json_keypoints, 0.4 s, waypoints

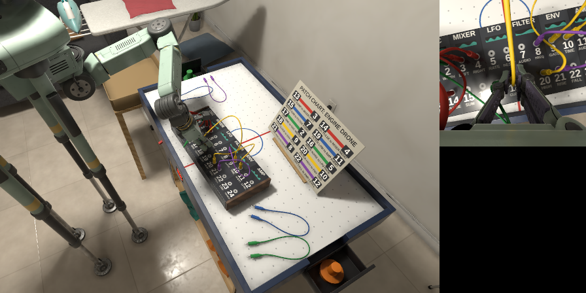R 423 -447 850, 38 -22 -90, -51 -86 0, 11. Base. Camera -47 -921 1660, 48 41 -78, 65 -76 0
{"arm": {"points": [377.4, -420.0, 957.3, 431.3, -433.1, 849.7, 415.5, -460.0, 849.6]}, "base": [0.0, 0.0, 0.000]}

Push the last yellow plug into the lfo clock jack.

{"arm": {"points": [382.9, -423.8, 958.4, 428.9, -434.6, 847.3, 414.9, -458.5, 847.2]}, "base": [0.2, -0.1, 0.000]}
